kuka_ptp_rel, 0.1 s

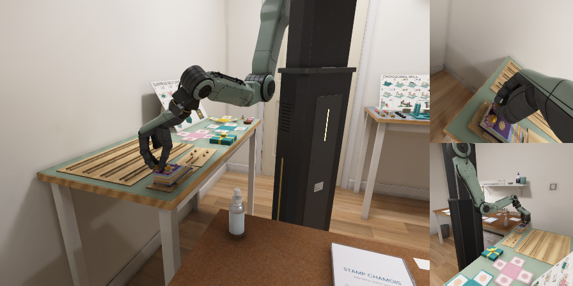R joints -113 14 88 -34 -87 67, -32 543 73, 0 1 -100, 73 69 1, 4, tips 18 44 148, 31 68 150, 7 66 148, -13 51 67. Torso joints 735. Base. Camera -705 721 342, 84 -46 -30, -49 -87 -1

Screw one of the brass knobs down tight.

PTP_REL {A1 -0.49, A2 2.24, A3 -3.30, A4 -0.90, A5 -3.66, A6 6.74}
GRIP(0.0)
